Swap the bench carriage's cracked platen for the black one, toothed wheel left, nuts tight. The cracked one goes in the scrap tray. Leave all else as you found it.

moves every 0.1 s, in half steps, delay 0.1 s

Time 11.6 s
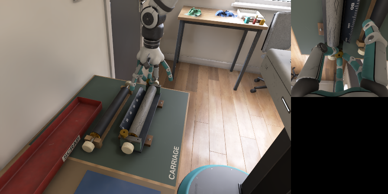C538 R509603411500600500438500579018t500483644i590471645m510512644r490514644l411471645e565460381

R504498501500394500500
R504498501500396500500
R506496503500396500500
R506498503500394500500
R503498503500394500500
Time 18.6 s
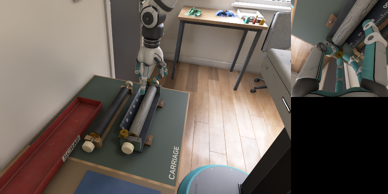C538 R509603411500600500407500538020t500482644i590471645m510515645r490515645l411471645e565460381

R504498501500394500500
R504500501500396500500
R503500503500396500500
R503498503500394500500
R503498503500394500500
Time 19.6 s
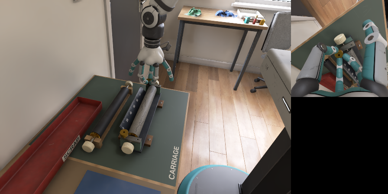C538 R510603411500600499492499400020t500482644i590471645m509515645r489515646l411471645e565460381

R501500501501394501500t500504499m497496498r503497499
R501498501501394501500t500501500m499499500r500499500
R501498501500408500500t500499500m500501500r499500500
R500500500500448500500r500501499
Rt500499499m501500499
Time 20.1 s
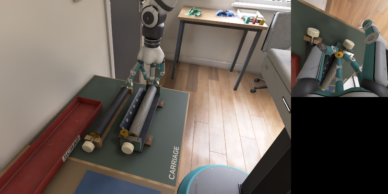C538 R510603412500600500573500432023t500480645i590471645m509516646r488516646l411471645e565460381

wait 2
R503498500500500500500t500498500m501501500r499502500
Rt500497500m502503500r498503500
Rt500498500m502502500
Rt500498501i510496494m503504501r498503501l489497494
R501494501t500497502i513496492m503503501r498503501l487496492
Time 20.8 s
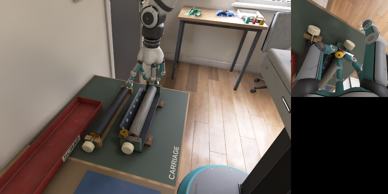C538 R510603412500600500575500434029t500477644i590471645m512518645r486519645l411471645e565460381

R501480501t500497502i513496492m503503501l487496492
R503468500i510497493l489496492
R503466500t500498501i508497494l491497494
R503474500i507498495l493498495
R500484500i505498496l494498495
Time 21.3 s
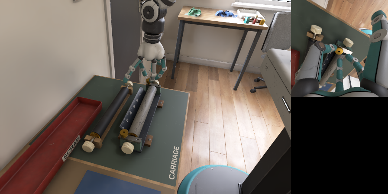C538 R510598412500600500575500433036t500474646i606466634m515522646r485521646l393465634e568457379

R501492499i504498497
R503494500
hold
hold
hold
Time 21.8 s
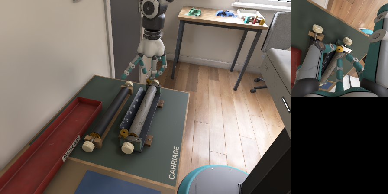C538 R510595412500600500575500433037t500473646i612463629m515522646r485521646l388463629e569456379

Rt500495502i498501502m504504502r496505502l502501502
Rt500477506i491503507m514518506r486519506l509503507
Rt500459505i482506513m527536505r474536505l518506513
Rt500450499i477508514m531543499r469543499l523507514
Rt500460494i482506510m524533494r476533494l518506510
hold
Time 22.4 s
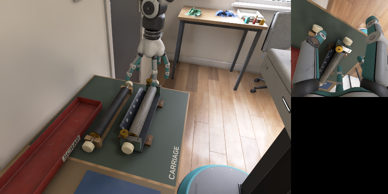C538 R510595412500600500575500433135t500424651i592470643m544561651r456561651l407470643e569456379

Rt500491497
hold
hold
R500482500t500503500i498501500m499499500r501499500l502501500
R501468499t500504501i496501502m498497502r502497502l504501502
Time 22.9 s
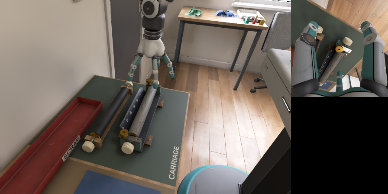C538 R510595412500600500575500433158t500410647i586472647m552572647r448572646l414472646e569456379

R503462500501508501500t500507502i491503503m495493503r505492503l509503503
R503468500500520500500t500502500i498501500m499498500r501498500l503501500
R501478501500538500500t500502499i499501499m499499499r501499499l502501499
R501490501500554500500t500501498i500500498m500500498r500500498l501500498
R503498500500566500500t500503499i498500499m499499499r501498499l503501499
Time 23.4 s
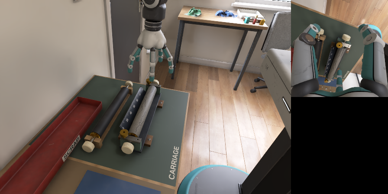C538 R510587412500600500559500419152t500416647i580474648m549568648r451568647l421474647e573453376

R503502500500572500500t500504499i497501499m498498499r502497499l504501499
R503502500500574500500t500504500i497501500m498497500r503497500l505501500
R501502499500576500500t500504500i496501500m498497500r503496500l505502500
R501502499500576500500i496501500m498496500r503496500l505502500
R501502501500574500500t500504500i496501500m498497500r503496500l505502500
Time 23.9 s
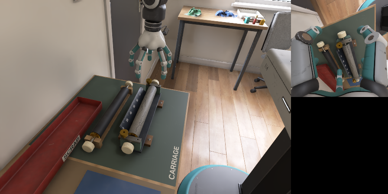C538 R510588411500600500487500401139t500422646i574476647m546563647r455562647l428477646e572453376

R501502501499574501500i496501500m497497500r503496500l505501500
R503504500499574501500t500504500i496502500m497497500r503496500l505501500
R503504500500574500500t500504500i496502500m497497500r503496500l504501500
R503502500500574500500t500504500i495502500m497496500r503496500l504502500
R500502500500574500500t500506500i496501500m498496500r503496500l504502500
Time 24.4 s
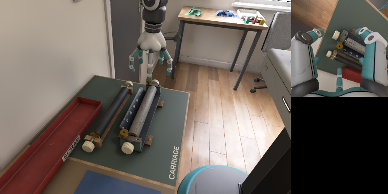C538 R510589412500600500426500432126t500428646i568478647m542558647r459556647l435479646e572453377

R503502500500576500500t500504500i496501500m497495500r503496500l505502500
R503502500500576500500t500506500i496501500r503496500l505501500
R503502500500574500500t500503500i494502500m497496500r503496500l505501500
R501502501500574500500t500505500m497496500r503496500l504501500
R500502500500574500500i495501500m497495500r503496500l505502500
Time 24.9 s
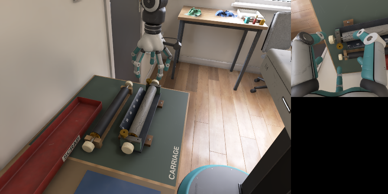C538 R510590412500600500401500489113t500435646i562480647m539553647r463551647l441481646e571454377

R501502499499574501500t500506500i495501500m497496500r503496500l504502500
R503502500499576501500t500503500i495502500m497496500r503496500l505502500
R503502500500576500500t500505500i495502500m497496500r503496500l504501500
R503502500500574500500t500505500i495502500m497496500r503496500l505501500
R501502501500574500500t500505500i495502500m497496500r503496500l505501500
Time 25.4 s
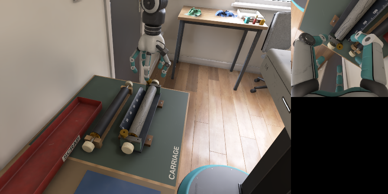C538 R510591411500600500418500557098t500442646i555482647m534547647r467545647l447483646e571454377

R501502501500574500500t500505500i495502500m497496500r503496500l505502500
R501502499500574500500t500505500i495502500m497496500r503496500l504502500
R501502499500574500500t500505500i495501500m497496500r503496500l504502500
R503502500500576500500t500505500i495501500m497496500r503496500l505501500
R503502500500576500500t500504500i495501500m497496500r503496500l505501500
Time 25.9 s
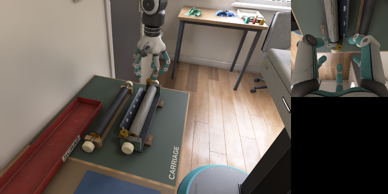C538 R510592411500600500474500596084t500450646i548484647m530541647r472539647l454485646e570455378

R503504500500574500500t500504500i495502500m497496500r503496500l505501500
R501504501501574501500t500504500i495502500m497496500r503496500l504502500
R501502501501574501500t500504500i495502500m497496500r503496500l504502500
R503502500499574501500t500504500i495502500m497496500r503496500l504502500
R503502500499576501500t500504500i495502500m497496500r503496500l504501500
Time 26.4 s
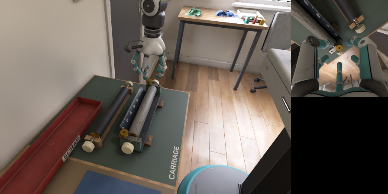C538 R510593412500600500542500591070t500456646i541487647m526535647r476533647l460487646e570455378

R503502500500576500500t500504500i495502500m497496500r503496500l504501500
R501502499500574500500t500504500i495502500m497496500r503496500l504501500
R500502500500574500500t500504500i495501500m497496500r503496500l504501500
R501502501500574500500t500504500i495501500m497496500r503496500l504501500
R503502500500574500500t500505500i495501500m497496500r503496500l504501500
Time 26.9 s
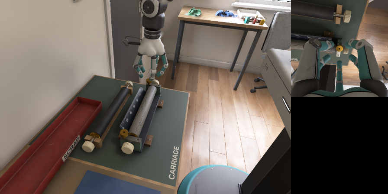C538 R510595412500600500591500541056t500463646i533489647m522529647r480528647l466489646e569456378

R503502500500574500500i495502500m497496500r503496500l504501500
R501502499500572500500t500504500i495502500m497496500r503496500l504501500
R500500500501556501500t500504500m497496500l504502500
R501500501501538501500t500504500l504501500
R503500500500524500500t500500501i498500499m499499499l501500500
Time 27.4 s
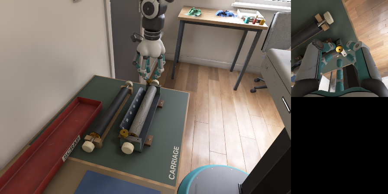C538 R509595412500600500598500479041t500470646i527491647m517523647r484522647l473491646e569456378

R503500500500514500500t500503499i494502498m496495498r504495498l505502498
Rt500501500i499500500m499499500r499500500l501500500
Rt500502499i499501499m499499499r501499499l502501499
Rt500505498i494502497m496495497r503495497l506502497
Rt500501501i502499501m501501501r499502501l499500501
hold
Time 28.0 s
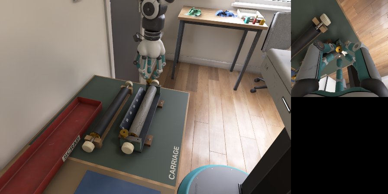C538 R510596412500600500596500473031t500474645i521493644m513519644r487518645l478493644e569456378

Rt500498501
hold
Ri501500500
R503500500
R503510500500502500500
R503520500500504500500t500501500r500499500l501500500
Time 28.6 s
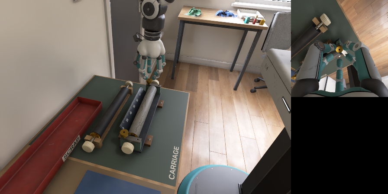C538 R510596412500600500596500473038t500473646i526492647m516522647r484522647l474492647e569456378

R501524499500504500500i499500500
R501522499m499499500r501499500
R503518500500502500500t500502499i496501498m497496498r503496498l504501498
R501514501t500506498i491503496m494492496r506492496l509503496
R501508501t500500501i500500501m500501500r500501500l499500500
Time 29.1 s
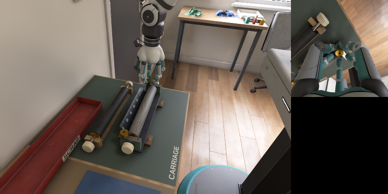C538 R510602411500600500596500471035t500474646i524492646m515520646r485520646l476492646e565459380

R501504501i503499502l497499502
R503502500m503504502r497504502
Rt500499500
Rt500502499i498501500m500499500r500499500l501500500
Rt500506500i495502500m498496500r502496500l505502500
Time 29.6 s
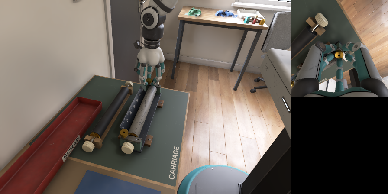C538 R510603411500600500595500470035t500474647i524492647m515521646r485520646l476492647e565460381

Rt500505500
Rt500505500i495502500m497497500r503497500l505502500
Rt500505500i495502500m497497500r503497500l505502500
Rt500501500m497497500r503497500l504501500
Rt500501499i498500499m500499500r500499500l502500499
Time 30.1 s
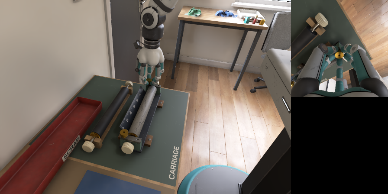C538 R510603411500600500595500470023t500481647i518494647m512516647r489516647l481494647e565460381

Rt500512493i483505489m491487491r509487491l517505489
Rt500523486i471509478m483477480r517477480l530509478
Rt500526482i466511472m480473474r520473474l535511472
Rt500527481i465511470m480472473r521472473l536510470
R503496500499498501500t500527481i464512470m479472472r521471472l537510469
Rt500528480i463512468m478471471r522470470l538510467
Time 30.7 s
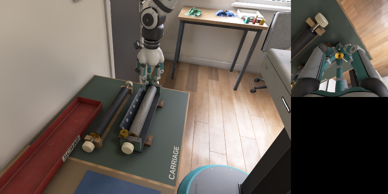C538 R510604412500600500596500470018t500483645i516495645m511513645r490514645l483496646e564460381

R501496499500494500500
R501496499501490499500
R501496499500482500500
R501496499500474500500m477472471r522471470l539509467
R503496500500462500500
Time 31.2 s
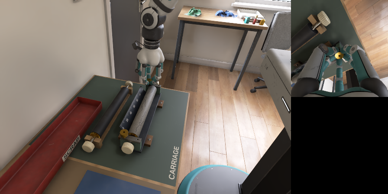C538 R510604412500600500598500481018t500483645i515495645m510513645r490513645l483496646e564460381

R503496500500452500500
R501496499500448500500
R503496497500448500500
R503496497500446500500
R504496499500444500500
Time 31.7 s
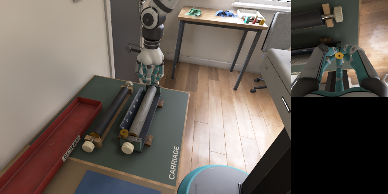C538 R509604412500600500595500531018t500483645i515496645m510513645r489513645l484495646e565460381

R504496499500430500500i463510468m477472471r523471470
R504496499500412500500
R504496499500404500500
R504496499500404500500
R504496499500404500500
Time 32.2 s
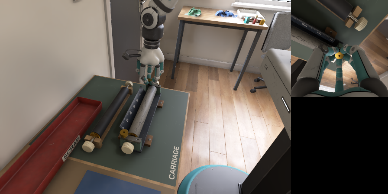C538 R509604412500600500545500589018t500483645i515495645m510513645r490513645l484495646e565460381

R504496499500402500500t500522486i471508478m482478480r519477479l531507477
R504496499500402500500t500508496i489503494m493492494r507491494l512503494
R504496499500410500500t500499500i499500500m500499500r500499500l500500501
R503496500500444500500i500500499m500500499r499500500l499500500
R503498500500480500500t500500499i500500499m500500499r500500499
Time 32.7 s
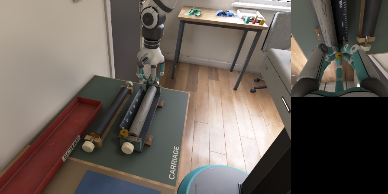C538 R509603411500600500471500596021t500481646i517495646m511515646r489515646l482495647e565460381

Rt500500499r500500499l500500499
Rt500498499i501499499m501501499r499502499l498499499
R503496500t500494500i505497500m503504500r497505500l494498500
R503484500t500494501i507497500m504505501r497505501
R503470500i505498501
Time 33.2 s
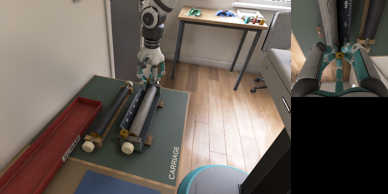C538 R510603411500600500468500595029t500477645i521493645m513518645r486518645l478493646e565460381

R501464501m501502501l498499500
R501470501
R501478499
R501488499
R503494500
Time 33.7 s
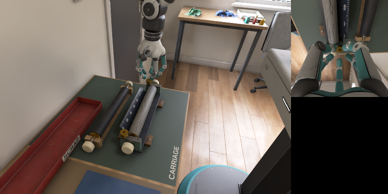C538 R510596411500600500468500595035t500474646i525492646m515521646r485520646l475492646e568457379

R501496501
hold
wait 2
Rt500493503i509497503m504505503r496506503l491497504
Rt500475506i529491507m515520506r485521506l471490507
Rt500455504i564479498m528538504r472538504l436479498
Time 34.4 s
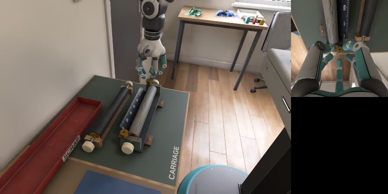C538 R510595411500600500468500595053t500464650i535489650m520528650r480528650l465489651e569456379

Rt500447498i569478486m531544498r469543498l431477486
Rt500462494i550483481m524533494r476533494l449483481
Ri525492485
Rt500493497i512496491r495507497l489497492
Rt500498499i509497493l492498493
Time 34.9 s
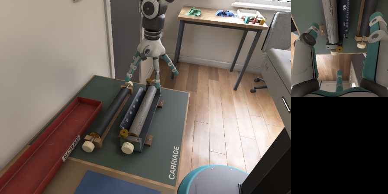C538 R510595411500600500468500595158t500411647i604466636m552572647r448572647l395466636e569456379

Rl493498494
R503496500t500503500i505499496m499499500r501499500
R503482500t500505501i502499498m498498501r502498501
R503468500t500511503i498501502m495493503r505493503l500500499
R503466500500504500500t500502500i500500499m499498500r501498500l499500499
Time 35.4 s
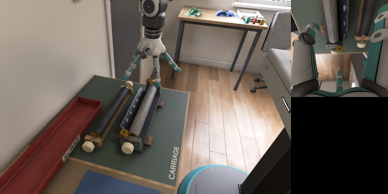C538 R510593411500600500468500595158t500414647i612464630m552571647r448571647l388464630e569456378

R503472500500510500500t500501499i501500499m499498499r501498499
R500480500500516500500t500500498m500500498r500500498
R500490500500520500500t500502499m499498499r501498499
R501496501500524500500t500503500m498497500r502497500
R503498500500526500500t500504500m497497500r503497500
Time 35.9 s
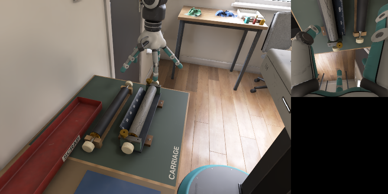C538 R510588411500600500481500598149t500419646i613464629m549567647r451567647l387464629e573453376

R503500500500528500500m497497500r503497500
R503502500500528500500t500503500m498497500r503497500
R503502500500528500500t500502500m498497500r502497500
R501502501500528500500t500502500m498497500r502497500
R501502499500528500500t500502500m498497500r502497500
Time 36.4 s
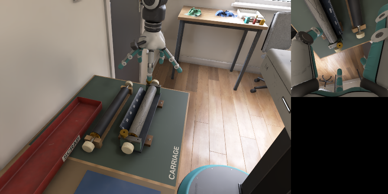C538 R510589411500600500510500600136t500424647i613464629m545561647r456561647l387464629e572453377

R501502499500528500500t500504500m498497500r502497500
R503502500500526500500m498497500r502497500
R501502501500526500500t500504500m497496500r502497500
R501504501500528500500t500506500r502496500
R503504500500528500500t500509500m497496500r503495500
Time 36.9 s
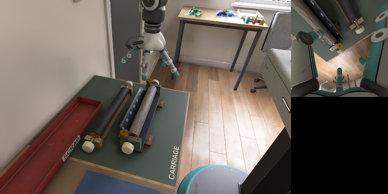C538 R510589411500600500533500595126t500429647i613464629m542557647r458557647l387464629e572454377

R503502500501528501500t500508500
R503500500501528501500t500507500m497496500r503496500
R503502500500528500500t500505500r503497500
R501502501500528500500t500505500m497496500r504496500
R500502500500528500500t500504500m497496500r503496500
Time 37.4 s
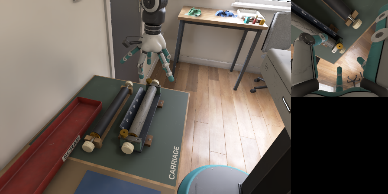C538 R510591411500600500557500582109t500440647i613464629m538552647r463552647l387464629e571454377

R501502499500528500500t500505500m497495500r503495500
R503502500500528500500m497496500r503496500
R503502500500528500500t500504500m497495500r503496500
R501502501499528501500t500504500m497496500r503496500
R501502501499528501500t500505500m496495500r503496500
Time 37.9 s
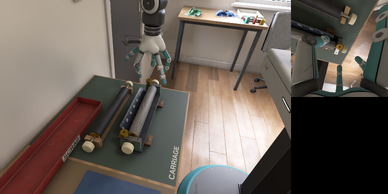C538 R510592411500600500577500564095t500447647i613464629m534546647r467545647l387464629e571454377

R503502500500528500500t500505500r503496500
R503502500500526500500t500505500m497496500r503496500
R503502500500526500500t500505500m497496500r503496500
R503502500500528500500t500505500m497496500r503496500
R501504499500528500500t500504500m497496500r503496500
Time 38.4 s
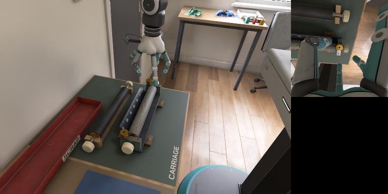C538 R510593411500600500591500542080t500455647i613464629m529540647r471540647l387464629e570455378

R501504499500528500500t500505500m497496500r503496500
R503502500501528501500t500504500m497495500r503495500
R501502501501528501500t500505500m497495500r503495500
R501502501500528500500t500504500m497495500r503495500
R503502500500528500500t500505500m496496500r503496500
